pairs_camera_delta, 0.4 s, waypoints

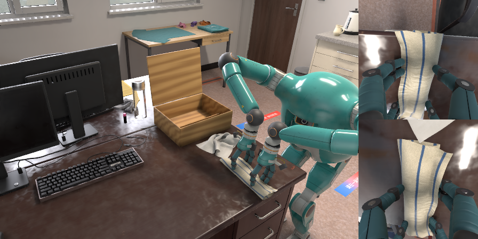R 268 203 1208, -18 90 40, 81 -10 58, 56, tips 0 -38 146, 12 35 146, -12 35 147. L 329 252 1124, -18 90 41, -81 10 -58, 57, tips 0 38 145, 12 -35 146, -12 -36 146. Base. Camera 810, 1 -86 -51

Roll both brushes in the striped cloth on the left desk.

R: position x=+4 y=-1 z=+3 rotation rx=+0.7 ry=+0.4 rz=-0.6 grip=+19 thumb thumb_x=+0 thumb_y=-7 thumb_z=+0 index index_x=+0 index_y=+13 index_z=+0 middle middle_x=+0 middle_y=+13 middle_z=+0 | L: position x=+3 y=+0 z=+1 rotation rx=-0.1 ry=+0.3 rz=-0.4 grip=+12 thumb thumb_x=+0 thumb_y=+6 thumb_z=+0 index index_x=+0 index_y=-9 index_z=+0 middle middle_x=+0 middle_y=-7 middle_z=+1
